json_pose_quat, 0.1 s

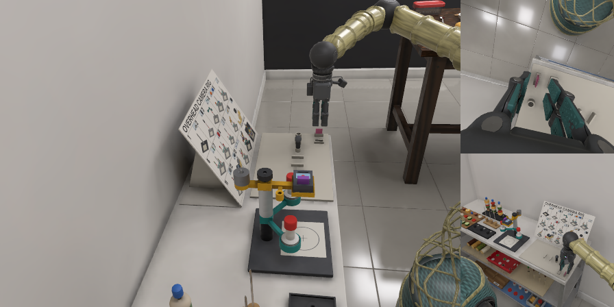R 613 -253 863, 0 0 -100, 2 100 0, 36. Camera 706 971 1529, 16 -82 -55, -99 -14 -8
{"arm": {"position": [0.613, -0.253, 0.863], "rotation": [0.000, 0.010, 1.000, 0.001], "gripper": 0.036}}

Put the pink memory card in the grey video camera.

{"arm": {"position": [0.614, -0.252, 0.860], "rotation": [0.000, 0.011, 1.000, -0.001]}}
